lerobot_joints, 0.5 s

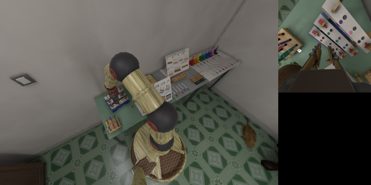R joints -8 14 39 95 -4 31 -35, 545 59 130, 1 -3 -100, 72 -69 3, 26. Torso joints 249. Camera 36 151 969, 46 -33 -82, -58 -82 0
{"j1.pos": -7.5, "j2.pos": 13.8, "j3.pos": 39.1, "j4.pos": 95.1, "j5.pos": -3.9, "j6.pos": 31.2, "j7.pos": -35.1, "grip.pos": 19, "t1.pos": 248.8}

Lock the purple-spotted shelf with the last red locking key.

{"j1.pos": 0.7, "j2.pos": 13.4, "j3.pos": 45.2, "j4.pos": 97.6, "j5.pos": -10.1, "j6.pos": 24.1, "j7.pos": 7.5, "grip.pos": 19, "t1.pos": 248.8}
